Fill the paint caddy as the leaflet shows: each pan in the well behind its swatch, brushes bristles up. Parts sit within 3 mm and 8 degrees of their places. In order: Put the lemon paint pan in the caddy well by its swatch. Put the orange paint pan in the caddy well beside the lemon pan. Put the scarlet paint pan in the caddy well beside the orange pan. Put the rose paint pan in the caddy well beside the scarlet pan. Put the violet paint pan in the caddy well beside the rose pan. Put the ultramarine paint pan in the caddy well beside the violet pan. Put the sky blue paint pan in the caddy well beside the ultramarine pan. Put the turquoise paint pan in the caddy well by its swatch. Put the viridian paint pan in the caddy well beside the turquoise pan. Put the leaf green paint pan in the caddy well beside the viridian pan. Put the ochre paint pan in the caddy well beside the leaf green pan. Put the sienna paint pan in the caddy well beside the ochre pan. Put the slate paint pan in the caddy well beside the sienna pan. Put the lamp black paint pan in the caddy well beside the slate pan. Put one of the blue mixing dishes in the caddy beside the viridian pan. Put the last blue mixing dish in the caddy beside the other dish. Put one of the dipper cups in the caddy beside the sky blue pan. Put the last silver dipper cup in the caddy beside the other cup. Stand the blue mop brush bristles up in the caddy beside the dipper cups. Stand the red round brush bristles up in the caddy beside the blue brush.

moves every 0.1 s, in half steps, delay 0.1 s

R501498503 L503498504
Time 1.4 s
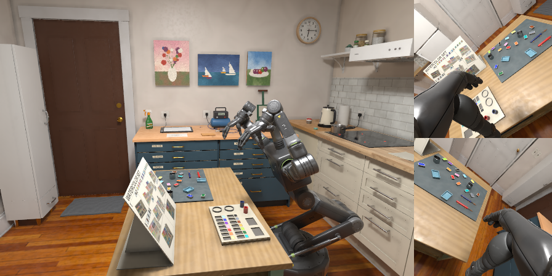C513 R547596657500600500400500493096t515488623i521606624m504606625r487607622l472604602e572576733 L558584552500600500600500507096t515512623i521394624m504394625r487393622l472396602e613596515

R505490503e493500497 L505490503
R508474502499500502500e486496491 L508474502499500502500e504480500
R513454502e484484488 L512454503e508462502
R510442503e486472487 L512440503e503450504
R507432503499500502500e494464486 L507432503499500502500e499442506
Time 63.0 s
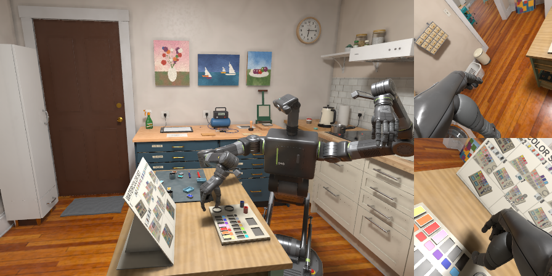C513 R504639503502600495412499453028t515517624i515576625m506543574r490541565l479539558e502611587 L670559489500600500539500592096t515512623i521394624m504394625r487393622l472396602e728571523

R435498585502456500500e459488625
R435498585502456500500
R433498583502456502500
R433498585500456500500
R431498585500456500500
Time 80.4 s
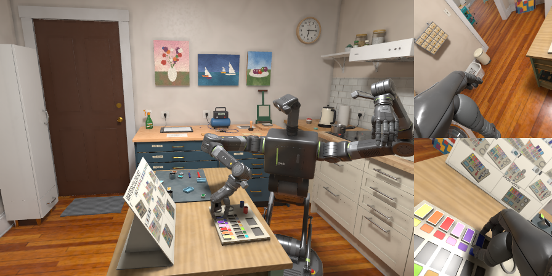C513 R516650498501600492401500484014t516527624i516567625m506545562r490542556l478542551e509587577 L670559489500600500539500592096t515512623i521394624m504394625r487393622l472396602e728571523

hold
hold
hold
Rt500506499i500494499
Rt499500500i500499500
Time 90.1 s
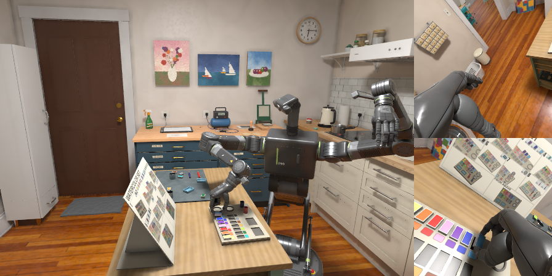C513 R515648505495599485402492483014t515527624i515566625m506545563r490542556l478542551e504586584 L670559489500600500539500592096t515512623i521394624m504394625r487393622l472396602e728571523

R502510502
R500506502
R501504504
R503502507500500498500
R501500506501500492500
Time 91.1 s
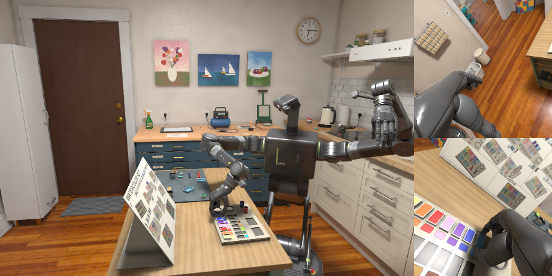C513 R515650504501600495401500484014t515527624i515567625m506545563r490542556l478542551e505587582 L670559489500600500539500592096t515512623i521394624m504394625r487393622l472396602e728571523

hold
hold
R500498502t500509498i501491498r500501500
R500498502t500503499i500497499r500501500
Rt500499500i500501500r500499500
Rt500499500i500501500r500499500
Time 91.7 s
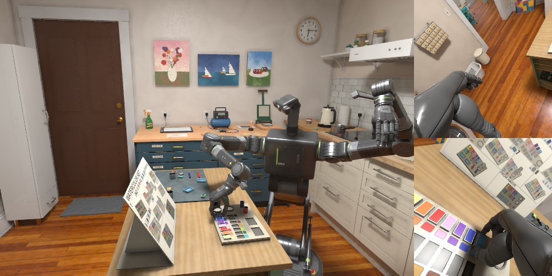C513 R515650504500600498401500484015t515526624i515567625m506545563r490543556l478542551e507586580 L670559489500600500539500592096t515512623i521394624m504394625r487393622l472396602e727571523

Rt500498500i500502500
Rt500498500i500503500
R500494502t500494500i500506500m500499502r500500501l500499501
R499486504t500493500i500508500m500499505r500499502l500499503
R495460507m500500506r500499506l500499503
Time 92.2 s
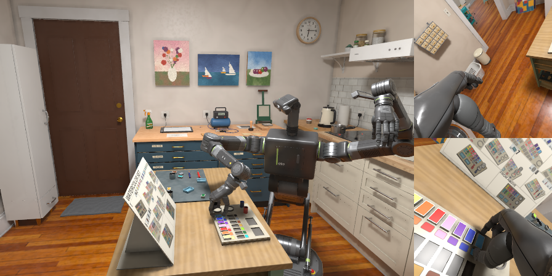C513 R515650504500600498401500485022t515521624i515572625m506545564r490542556l478541551e507586580 L670559489500600500539500592096t515512623i521394624m504394625r487393622l472396602e727571523

R490434515i500503500m500500506r500499504l501499506
R473414534500502500500m500500506l500500504
R457412558500504498500m500499505r500500502l500500502e474460565
R442426578500506500500l500500502
R432446591500506500500r500500502
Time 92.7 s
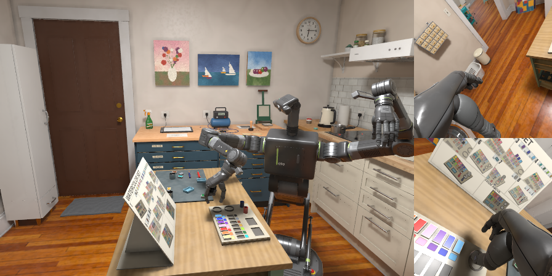C513 R509634512500600498401500486028t515517624i515577625m506544573r490541562l478540557e504580587 L670559488500600500539500592096t515512623i521394624m504394625r487393622l472396602e727571523

R427468598502506500500r500500502
R422478602502506498500r500500502l501500501
R422488604502506500500r500500502e471520611
R422494602502506500500r500500502e480520606
R424498602502506500500l500499501
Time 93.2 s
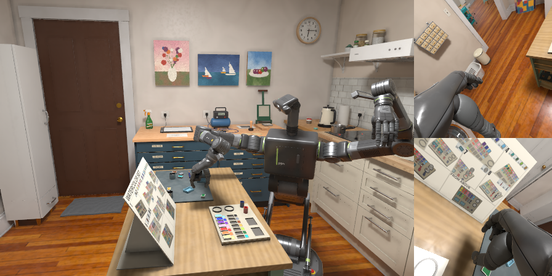C513 R492628535500600498400500491028t515517624i515577625m506544574r490541565l479540559e496581612 L670559489500600500539500592096t515512623i521394624m504394625r487393622l472396602e727571523

R424498602502506500500
R424498604500506500500
R424496604500506500500
R424498604502508500500
R424498602502508500500
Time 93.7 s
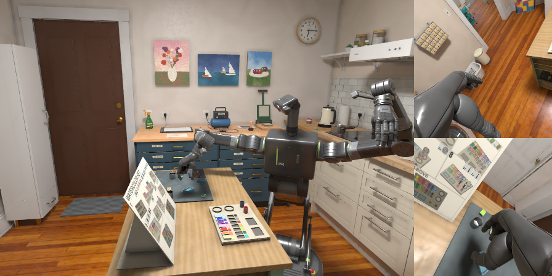C513 R473628559501600499400501495028t515517624i515577625m506544574r490541566l479539560e494590637 L670559489500600500539500592096t515512623i521394624m504394625r487393622l472396602e727571522

R425498600
R425498600500506500500
R427498598502506500500
R432498591502506502500
R449500569502504502500
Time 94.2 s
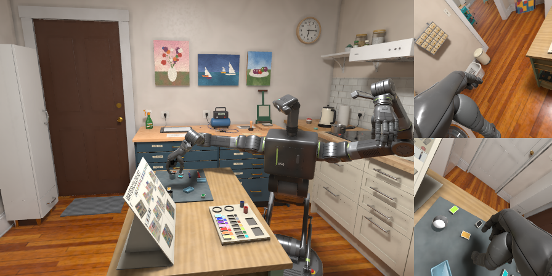C513 R455628582501600500400501501028t515517624i515577625m506544574r490541566l479539560e498601655 L670559489500600500539500592096t515512623i521394624m504394625r487393622l472396602e727571522

R465504547
R484502524500502500500
hold
hold
hold
hold
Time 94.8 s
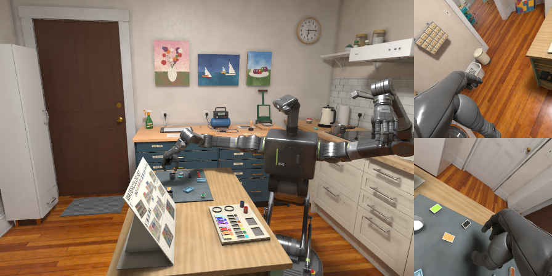C513 R449629591500600500400500503028t515517624i515577625m506544574r490541566l479539560e501604661 L670559489500600500539500592096t515512623i521394624m504394625r487393622l472396602e727571522

hold
R502498498
hold
R504496499
hold
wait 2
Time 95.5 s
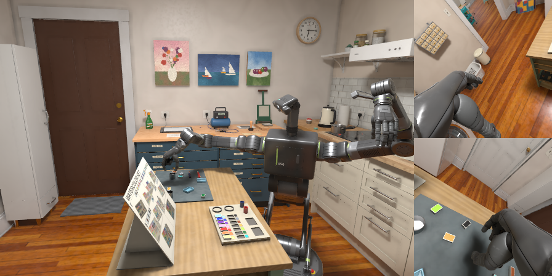C513 R449628590500600500400500503028t515517624i515577625m506544574r490541566l479539560e501604661 L670559489500600500539500592096t515512623i521394624m504394625r487393622l472396602e727571522

R500498500 B502502496
B507508483
B515516465
B522524449
B528530437
B530532433
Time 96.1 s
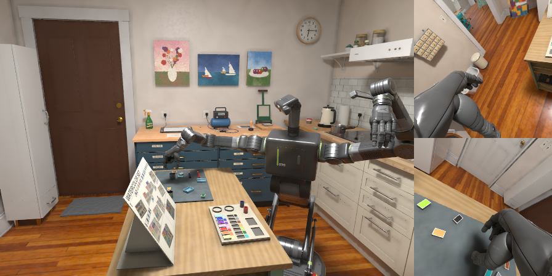C513 R451628600500600499401501511028t515517624i515577625m506544574r490541566l479539560e508604665 L662558480500600500547500588096t515512623i521394624m504394625r487393622l472396602e722572507

B530531433
B527528439
B521522450
B514515466
B506507485
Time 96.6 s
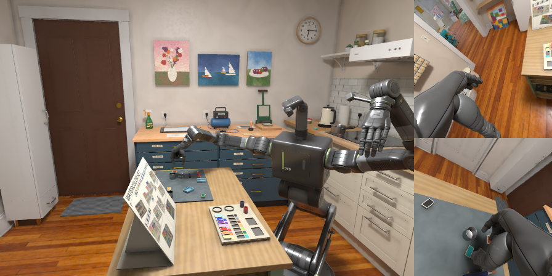C513 R458628620500600500406500533028t515517624i515577625m506544574r490541566l479539560e529604672 L637559456500600500566500575096t515512623i521394624m504394625r487393622l472396602e702571471

hold
hold
hold
hold
hold
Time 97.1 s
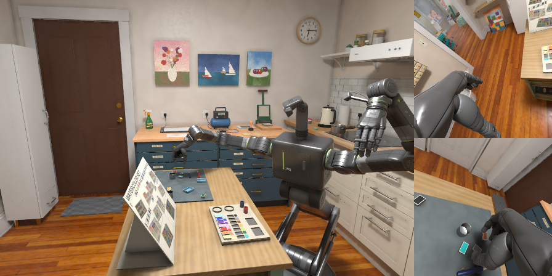C513 R459628623500600499407500536028t515517624i515577625m506544574r490541566l479539560e531604672 L634558455500600500568500574096t515512623i521394624m504394625r487393622l472396602e700571467

hold
hold
hold
E509504
E533513
E565526
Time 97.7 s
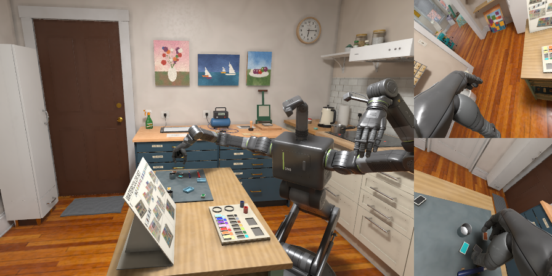C513 R459628623500600500407500536028t515517624i515577625m506544574r490541566l479539560e531604672 L634559454500600500568500574096t515512623i521394624m504394625r487393622l472396602e700571467

E594538
E606543
E596539
E566527
hold
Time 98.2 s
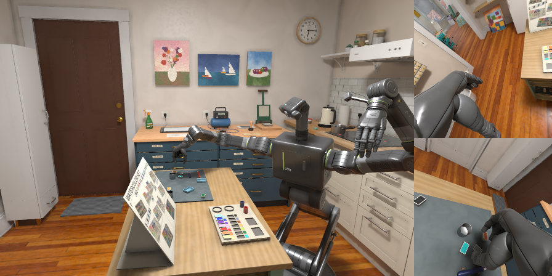C513 R459628623500600500407500536028t515517624i515577625m506544574r490541566l479539560e531604672 L634559454500600500568500574096t515512623i521394624m504394625r487393622l472396602e700571467

hold
hold
hold
hold
hold
R503512503
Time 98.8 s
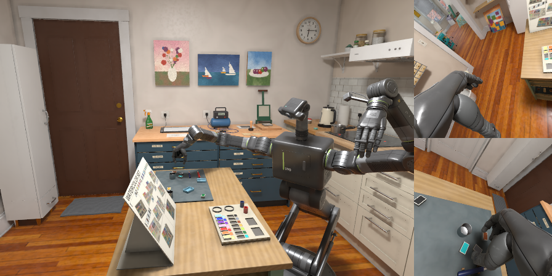C513 R459628623500600500407500536028t515517624i515577625m506544574r490541566l479539560e531604672 L634559454500600500568500574096t515512623i521394624m504394625r487393622l472396602e700571467

R504532506
R506562507
R505580504
R504578500
R503562499
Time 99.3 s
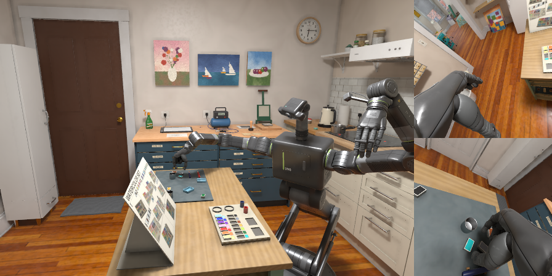C513 R460641624500600500407500536028t515517624i515577625m506544574r490541566l479539560e534605674 L634559454500600500568500574096t515512623i521394624m504394625r487393622l472396602e700571467

R500534500
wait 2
R503496499
hold
R504506500t500505500i500495500
R507524498t500511500i500490500
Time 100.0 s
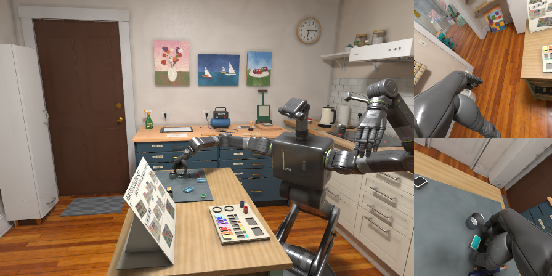C513 R460647624500600500407500536028t515517624i515577625m506544574r490541566l479539560e535606675 L634559454500600500568500574096t515512623i521394624m504394625r487393622l472396602e700571467

R509530499t500501500i500499500
R504520500t500505499i500495499m500500499r500500499l500500499
R503506499t500501500i500501500m500500501r500499500l501500500
Ri500502501
Rt500502501i500503501m500500501r500500501
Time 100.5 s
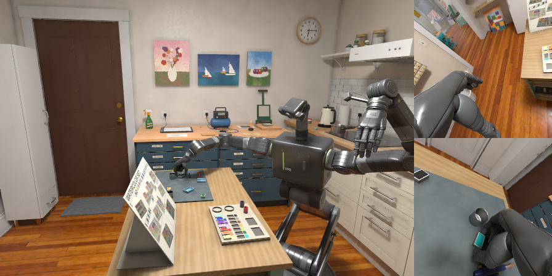C513 R461652624500600500407500536018t515524624i515570625m506544573r490540565l479539559e536606676 L634559454500600500568500574096t515512623i521394624m504394625r487393622l472396602e700571467

Rt500503500
R504482495t500501500i500497499
R507456488t500506499i501491499m500500498r500500498l500500499
R518436464499498502500t500501500i500495500m499500500r499500500l499500500
R534434434499494502500i500497500
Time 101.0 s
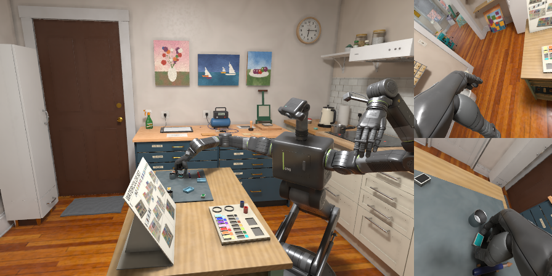C513 R462647622500600500407500535012t515529624i516568625m506543573r490540565l479539559e535606676 L634559454500600500568500574096t515512623i521394624m504394625r487393622l472396602e700571467

R547450405497490501500t500499500m500500501r500500501
R555470390497488501500t500506499i500494499m500500499r500500499l501500499
R557486385497488501500t500499500i499500500m501500500r501500500l501500500
R558492383497488501500t500504499i500495499m500500499r500500499l501500499
R557496385497488501500t500497501i500501501m500500501r500500501l500500501
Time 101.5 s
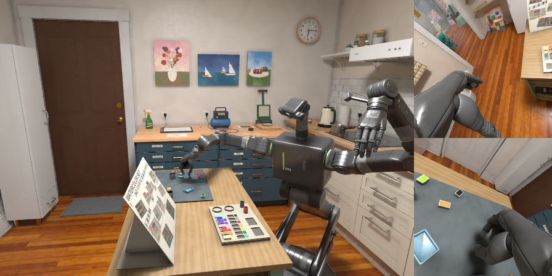C513 R473639599498600498404499528009t515530624i515565625m506543573r490540566l479539559e527601668 L634559454500600500568500574096t515512623i521394624m504394625r487393622l472396602e700571467

R559498384497488501500t500502500i500497500r499500500l500501500e452460428 Le500502500
R559498385497488503500t501506499i501494499m500500498r500501498l500501498
R559496385497488503500t500498500i500501500m500501500r500500501l501500500
R559498385497488501500r500500501l500499501
R559498385496488500500m500500502e463462396
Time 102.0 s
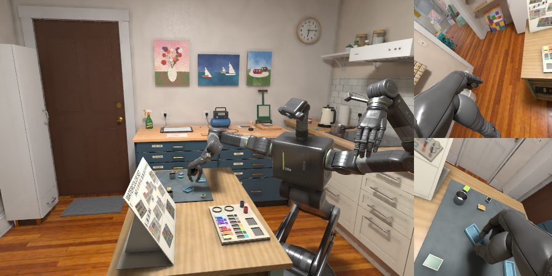C513 R486639571497600496402498518006t516532623i516562625m506544573r490540565l479539559e516592651 L634559454500600500568500574096t515512623i521394624m504394625r487393622l472396602e699571467

R557498385496488500500e471464391
R556496387495488502500e477468391
R558498387497488503500e483474387
R558496387497488503500e490478385
R559498385497488501500e498482382
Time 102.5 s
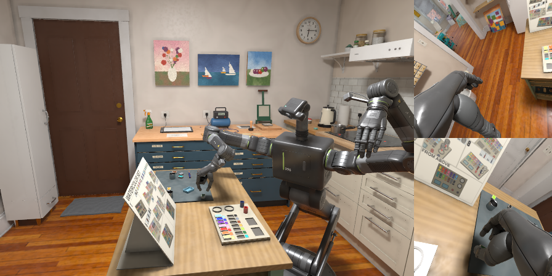C513 R500639544496600493400496509011t515528624i516565625m506543574r490540566l478539560e509584625 L634559454500600500568500574096t515512623i521394624m504394625r487393622l472396602e699571467

R557498385496488500500e506486383
R557498385495488502500e514488384
R557496385495488502500
R558496387497488503500
R558498387497488503500
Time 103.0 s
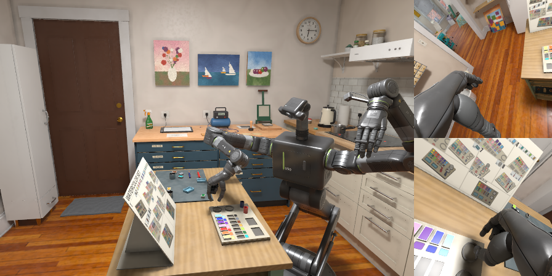C513 R515639513495599490400495498011t515528624i516565625m506543574r490540566l478539560e512581591 L635559454500600500568500574096t515512623i521394624m504394625r487393622l472396602e700571467

R556498387495488502500e539502397
R556498387495488502500e547502398
R556496387495488502500e555502401
R557496389495488502500e560508405
R554506392495488502500e562518410
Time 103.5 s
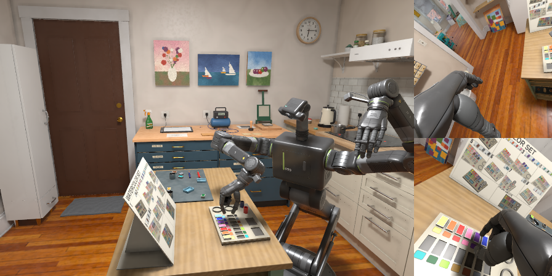C513 R527638488495599487401493490011t515528624i516565625m506543574r490540566l478539560e521581571 L635559454500600500568500574096t515512623i521394624m504394625r487393622l472396602e700571467

R551522400497488501500e564526415
R540536419497492501500e555532433
R526544450497494501500e536532456
R510538480e517526479
R501520496
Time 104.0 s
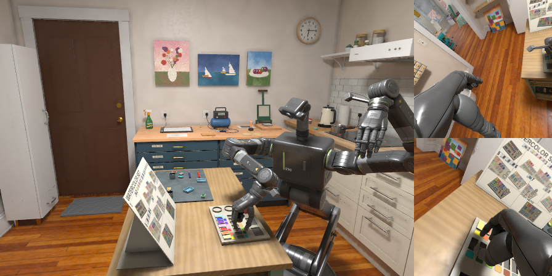C513 R537646469495599486402492483011t515528624i516565625m506543574r490540566l478539560e534587554 L635559454500600500568500574096t515512623i521394624m504394625r487393622l472396602e700571467

hold
hold
hold
hold
hold
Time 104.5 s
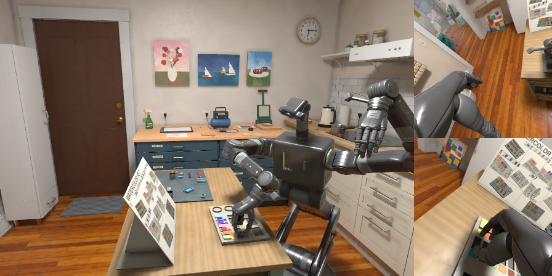C513 R537647468495599485402492483011t515528624i516565625m506543574r490540566l478539560e535588553 L635559454500600500568500574096t515512623i521394624m504394625r487393622l472396602e700571467

R498498506
R497498507
hold
R499498504
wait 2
R500500506489500500500
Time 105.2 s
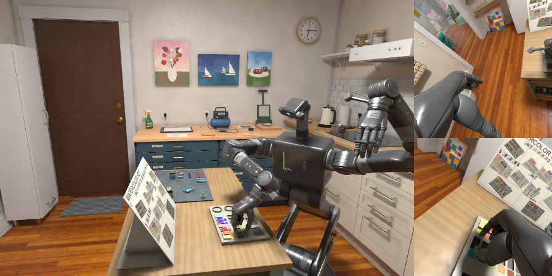C513 R536647469495599485402492483011t515528624i516565625m506543574r490540566l478539560e534588554 L635559454500600500568500574096t515512623i521394624m504394625r487393622l472396602e700571467

R498500510479500498500
R494502515470498499500
R494502515468498499500
R497504514470498499500
R499502513475500499500
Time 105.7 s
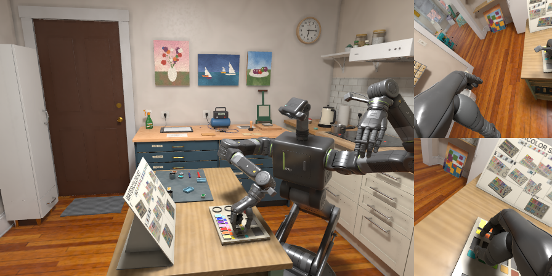C513 R535648470495595469402490484011t515528624i516565625m506543575r490540566l478539560e529589559 L635559454500600500568500574096t515512623i521394624m504394625r487393622l472396602e700571467

R499504508
R500508504494500500500
R499510502
R501508503
R500502504
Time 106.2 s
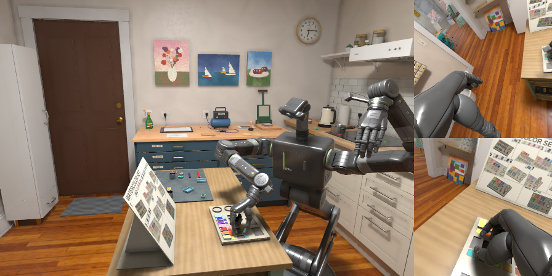C513 R535650471495591459402488485011t515528624i516565625m506543575r490540566l478539560e525592563 L635559454500600500568500574096t515512623i521394624m504394625r487393622l472396602e700571467

R502502507501500498500t500500501
R500504506502500490500t499499501e496496505
R499504504506500485500
R496504499517500489500
R498504495529500498500t497497501
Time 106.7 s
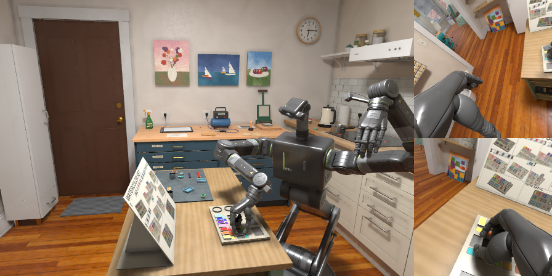C513 R536650471500591459401493485009t517530624i516565625m506543575r490540566l478539560e525591564 L635559454500600500568500574096t515512623i521394624m504394625r487393622l472396602e700571467

R500504496527500502500t496496501
hold
R501506503
Rt496496500
hold
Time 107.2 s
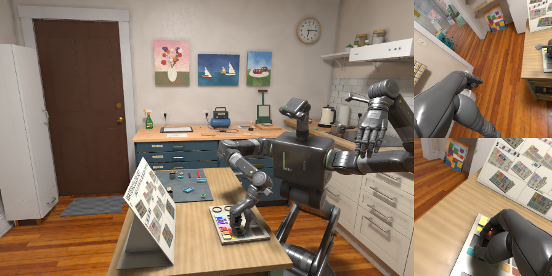C513 R535650471501596473401497484010t516530624i516565625m506543574r490540566l478539560e528590560 L635559454500600500568500574096t515512623i521394624m504394625r487393622l472396602e699571467

R500502504498500499500t496495500
R498494506494498498500
R495492507489498496500t496495501
R493494508479498492500
R492496510476500491500t501501500
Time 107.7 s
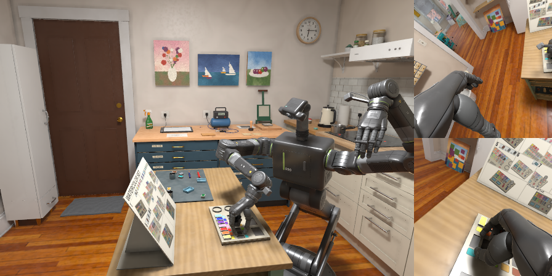C513 R535650471503595470401498483014t513526624i516565625m506543574r490540566l478539560e527591561 L635559454500600500568500574096t515512623i521394624m504394625r487393622l472396602e699571467

R492500510476500491500t502503500
R493498506483500494500t503503499
R497500503491500496500t502502500
hold
hold
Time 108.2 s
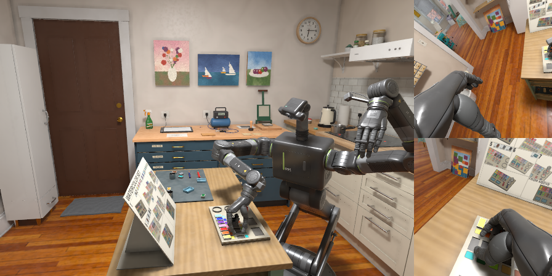C513 R534649471508589455401501483012t515528624i516565625m506543574r490540566l478539560e521593568 L635559454500600500568500574096t515512623i521394624m504394625r487393622l472396602e700571467

hold
Rt500497500i499503500
Rt500492500i499509500
Rt500490500i499511500
Ri500508500
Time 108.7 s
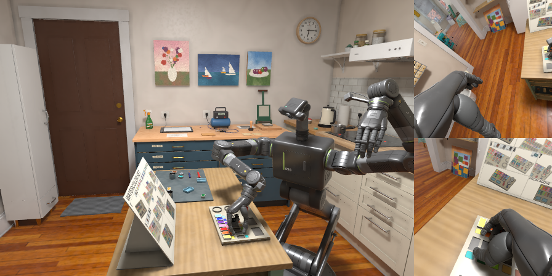C513 R534650471508589455401501483019t515523625i515571625m506543574r490540566l478539560e521594568 L635559454500600500568500574096t515512623i521394624m504394625r487393622l472396602e700571467

hold
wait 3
R500496504
R500488504
R499476502e502482501
R499462502
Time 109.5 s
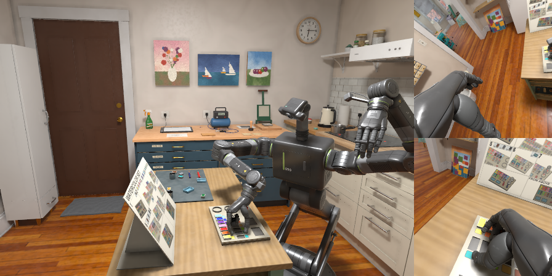C513 R534649472508589455401501483027t515518625i515576625m506543574r490540566l478539560e521593568 L635559454500600500568500574096t515512623i521394624m504394625r487393622l472396602e700571467

R499454502
R501466503
R501482503
hold
hold
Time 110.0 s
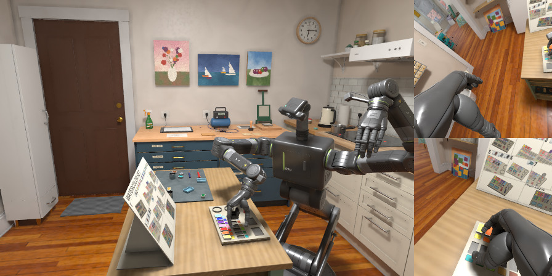C513 R534642471508589455401501483027t515518625i515576625m506543574r490540566l478539560e521589569 L635559454500600500568500574096t515512623i521394624m504394625r487393622l472396602e700571467

hold
R490486520500502500500
R481474540503504499500
R466474573506506500500e470480557
R457488595509508499500e463484574
R447496610511510500500e461488586
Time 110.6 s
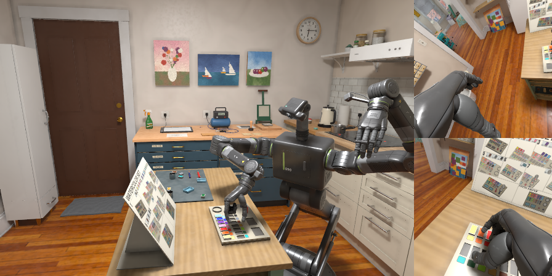C513 R531639478508590457401501486027t515518625i515576625m506543574r490540566l478539560e518587574 L635559454500600500568500574096t515512623i521394624m504394625r487393622l472396602e700571467

R446498612511512498500e467488588
R446498612511512498500e470494591
R449498611509510499500e475496593
R448500615511510500500e477502598
R446496612511510500500e486496599
